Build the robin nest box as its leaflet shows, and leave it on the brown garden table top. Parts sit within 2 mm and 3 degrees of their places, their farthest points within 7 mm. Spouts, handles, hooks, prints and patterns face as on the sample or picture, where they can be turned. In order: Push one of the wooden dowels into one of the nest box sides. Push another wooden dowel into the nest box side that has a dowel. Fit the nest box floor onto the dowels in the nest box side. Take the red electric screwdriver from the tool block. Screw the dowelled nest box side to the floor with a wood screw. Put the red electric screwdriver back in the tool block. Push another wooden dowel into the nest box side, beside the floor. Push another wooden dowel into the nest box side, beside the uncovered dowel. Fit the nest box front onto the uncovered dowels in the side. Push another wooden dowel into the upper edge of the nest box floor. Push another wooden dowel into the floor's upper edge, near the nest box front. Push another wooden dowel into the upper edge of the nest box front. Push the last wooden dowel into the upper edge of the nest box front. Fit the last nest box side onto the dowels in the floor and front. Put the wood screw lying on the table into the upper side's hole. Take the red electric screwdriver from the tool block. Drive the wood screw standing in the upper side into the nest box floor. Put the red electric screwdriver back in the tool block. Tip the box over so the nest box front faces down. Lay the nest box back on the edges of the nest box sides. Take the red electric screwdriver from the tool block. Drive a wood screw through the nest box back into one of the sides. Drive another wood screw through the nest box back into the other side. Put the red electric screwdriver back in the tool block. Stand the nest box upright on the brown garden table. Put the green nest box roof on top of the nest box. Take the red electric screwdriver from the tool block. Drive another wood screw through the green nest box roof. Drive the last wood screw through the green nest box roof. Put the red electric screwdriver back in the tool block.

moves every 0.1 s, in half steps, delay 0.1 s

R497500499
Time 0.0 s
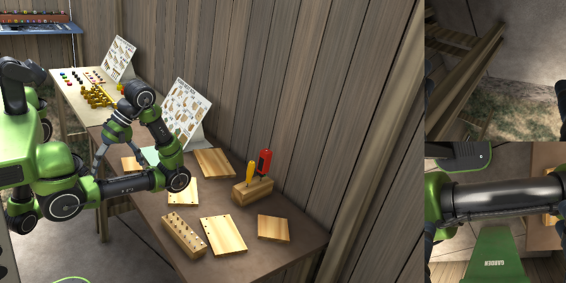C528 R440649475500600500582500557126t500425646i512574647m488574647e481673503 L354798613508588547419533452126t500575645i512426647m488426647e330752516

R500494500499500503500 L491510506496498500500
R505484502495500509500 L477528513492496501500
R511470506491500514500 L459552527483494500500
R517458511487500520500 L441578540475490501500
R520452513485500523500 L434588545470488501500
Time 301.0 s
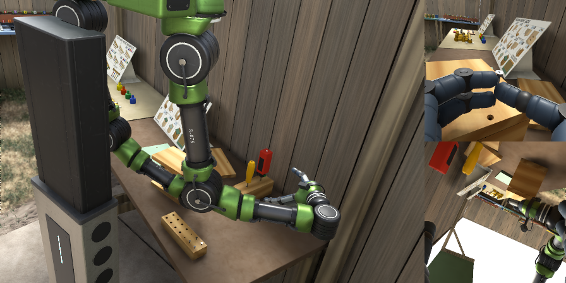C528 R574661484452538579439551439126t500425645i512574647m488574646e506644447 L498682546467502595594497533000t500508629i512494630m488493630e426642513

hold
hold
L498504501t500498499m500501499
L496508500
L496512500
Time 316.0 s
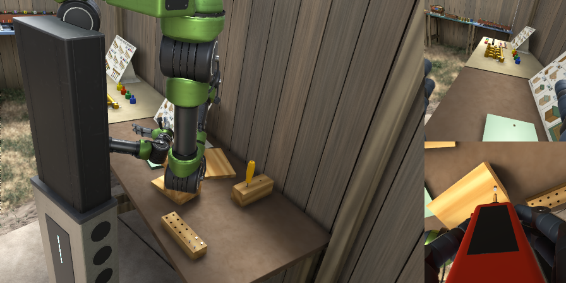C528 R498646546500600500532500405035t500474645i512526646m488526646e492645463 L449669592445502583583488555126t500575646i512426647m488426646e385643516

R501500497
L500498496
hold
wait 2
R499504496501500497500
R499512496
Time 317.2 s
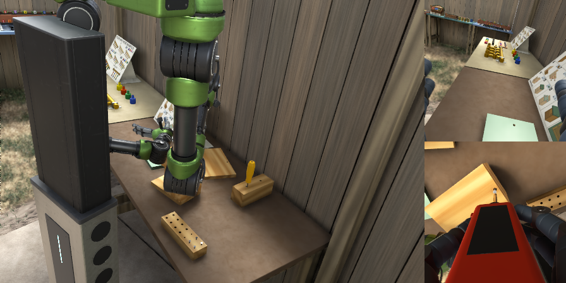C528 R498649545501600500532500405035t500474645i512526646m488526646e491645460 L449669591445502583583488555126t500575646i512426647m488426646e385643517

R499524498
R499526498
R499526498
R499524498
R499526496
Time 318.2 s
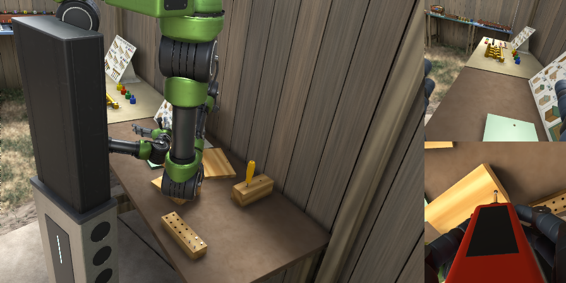C528 R498655545501600501533501405035t500474644i512526646m488526646e490645457 L449669591445502583583488555126t500575646i512426647m488426646e385643517

Rt500541477i500466486
hold
hold
R501520497
R501522497
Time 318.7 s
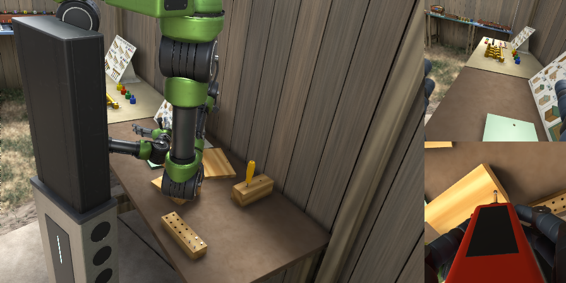C528 R498655545501600501533500406034t500474644i512526646m488526646e490645457 L449669591445502583583488555126t500575646i512426647m488426646e385643517

R501524497
R501526497
hold
hold
R501526497
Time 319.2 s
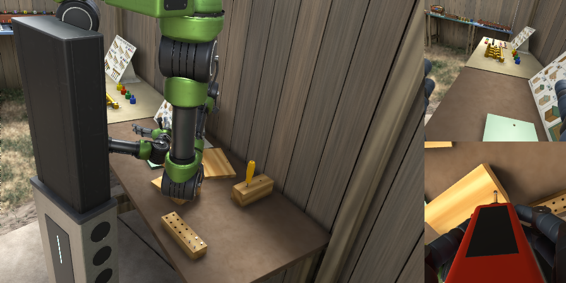C528 R498656545501600501533501406034t500474644i512526646m488526646e490645456 L449669591445502583583488555126t500575646i512426647m488426646e385643517

hold
hold
R501526497
hold
R501526497
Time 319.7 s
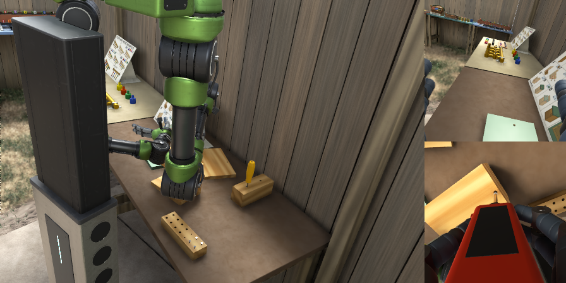C528 R498656545501600501533501406034t500474644i512526646m488526646e490645456 L449669591445502583583488555126t500575646i512426647m488426646e385643517

hold
R501526497
hold
hold
hold
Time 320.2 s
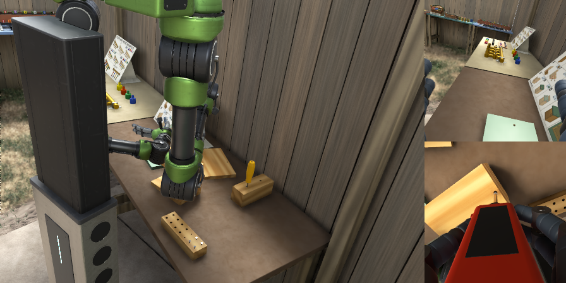C528 R498657545501600501533501406034t500474644i512526646m488526646e490645456 L449669591445502583583488555126t500575646i512426647m488426646e385643517

hold
hold
hold
hold
hold
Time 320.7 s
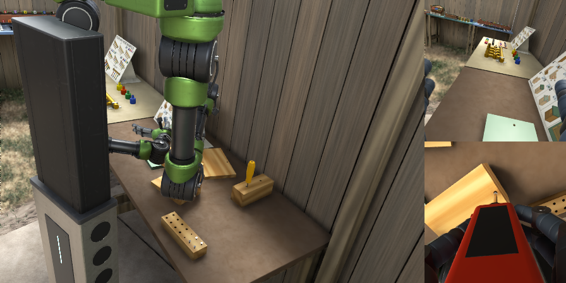C528 R498657545501600501533500406034t500474644i512526646m488526646e490645455 L449669591445502583583488555126t500575646i512426647m488426646e385643517

R501522497
R501524497
R501526497
hold
R501526497
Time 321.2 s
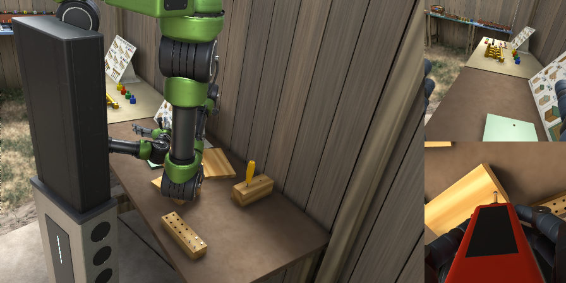C528 R498657545501600501534500406034t500474644i512526646m488526646e490645455 L449669591445502583583488555126t500575646i512426647m488426646e385643517

hold
R501526497
R501526497
R501526497
R501526497
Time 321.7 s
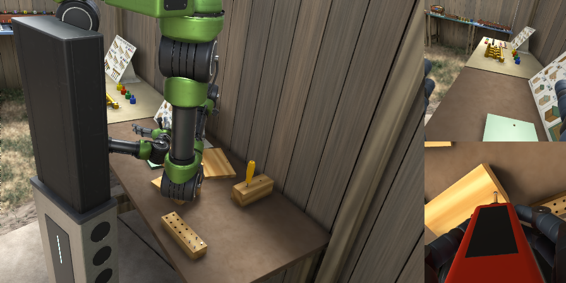C528 R498658545501600501534501406034t500474644i512526646m488526646e490645455 L449669591445502583583488555126t500575646i512426647m488426646e385643517

R501526497
R501528497
hold
hold
hold
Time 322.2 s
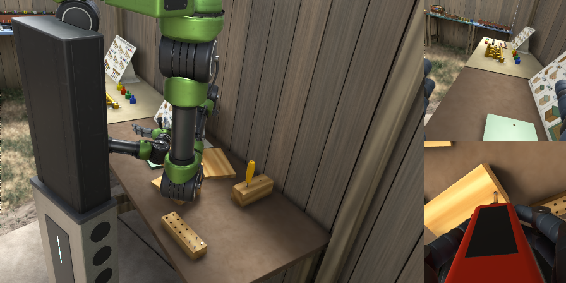C528 R498658545501600501534501406034t500474644i512526646m488526646e490645455 L449669591445502583583488555126t500575646i512426647m488426646e385643517

R501526497
R501526497
R501528497
hold
hold
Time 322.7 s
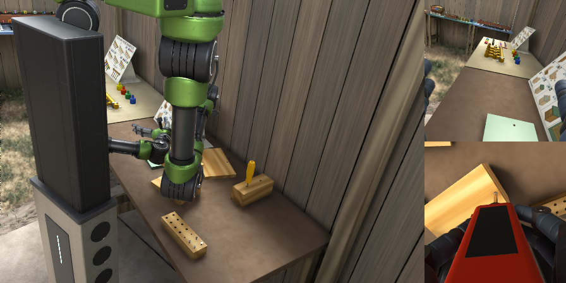C528 R498659546501600501534500406034t500474644i512526646m488526646e490645455 L449669591445502583583488555126t500575646i512426647m488426646e385643517

hold
R501528497
hold
R501528497500504500500
hold
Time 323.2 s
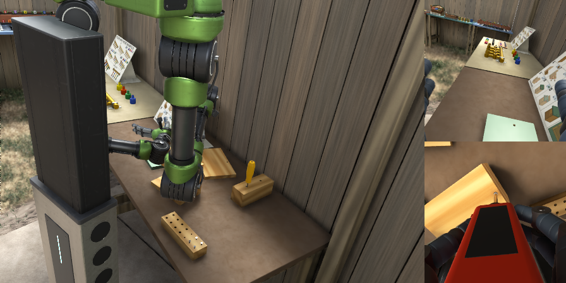C528 R498659546501600501534500406034t500474644i512526646m488527646e490645455 L449669591445502583583488555126t500575646i512426647m488426646e385643517

hold
hold
R501526497
R501528497
hold
